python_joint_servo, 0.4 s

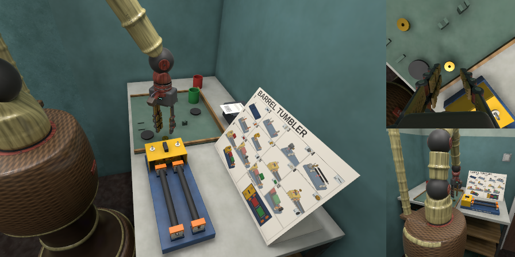R joints -9 8 36 106 0 30 -51, 490 76 82, 0 0 -100, 87 -50 0, 41. Torso joints 274. Base. Camera 461 -590 604, 17 77 -62, 98 -18 4
arm.servo_j([-0.163, 0.139, 0.632, 1.844, 0.000, 0.520, -0.884])
arm.gripper.move(0.041)
torso.move(0.274)
base.move(0.000, 0.000, 0.000)

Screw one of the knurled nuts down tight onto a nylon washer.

arm.servo_j([-0.166, 0.145, 0.643, 1.840, 0.002, 0.507, -0.883])
torso.move(0.267)
